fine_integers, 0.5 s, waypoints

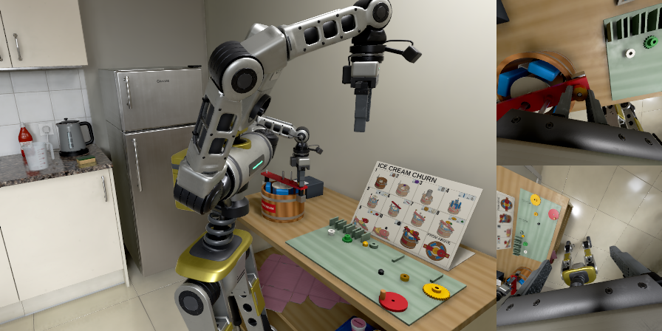R 391 -101 575, 0 0 -100, 0 -100 0, 110. L 116 508 189, 0 0 -100, 47 -88 0, 25. Base. Camera 442 -870 712, -36 88 -30, 93 37 -2
39056,-10132,57527,-31404,25,-27,11000,11559,50849,18881,-30468,-7528,31,2539,0,0,0

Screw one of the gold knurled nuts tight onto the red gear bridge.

39143,-10059,57517,-31411,18,-10,11000,11745,51018,18668,-30300,8431,-26,1951,2,-6,-4
